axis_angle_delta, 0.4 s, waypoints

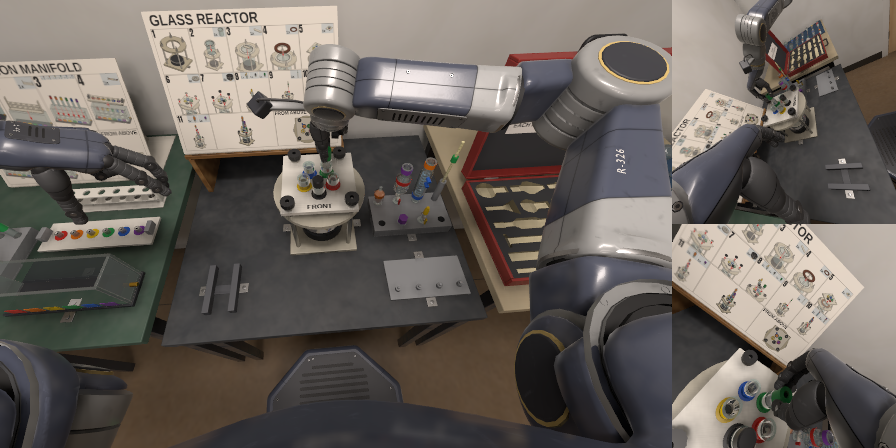R 534 -14 220, 1 -1 -100, 100 0 1, 14, tips 15 31 124, 23 57 125, 6 61 125, -10 43 56, -22 42 51. L 369 296 294, 0 0 -100, -44 90 0, 96, tips 15 11 123, 24 -105 124, 6 -105 125, -10 -40 66, -22 -39 59. Base. Camera 103 -4 608, 53 -5 -84, -8 -100 0

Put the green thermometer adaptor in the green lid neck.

right position: 0.0 0.0 -1.6; gripper: 0.0; thumb: 0.0 1.5 -0.5; index: -0.1 -0.6 -0.2; middle: -0.1 -0.9 -0.4; ring: 0.0 -0.1 0.0; little: 0.1 0.0 0.0
left thumb: 0.0 0.0 0.0; index: 0.0 0.0 0.1; middle: 0.0 0.0 0.0; ring: 0.0 0.0 -0.1; little: 0.0 0.0 0.0
base: 0.0 0.0 0.0
